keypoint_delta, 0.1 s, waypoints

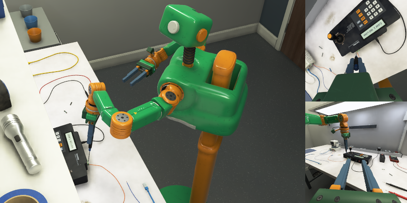R -57 1166 1396, -63 10 -77, -76 9 64, 35. L -194 1207 1085, -15 97 -20, 15 22 96, 12. Camera 1353, 3 68 74, 100 -4 0

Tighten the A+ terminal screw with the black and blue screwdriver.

R499500500501501499500501498 L496507499496497488502502510
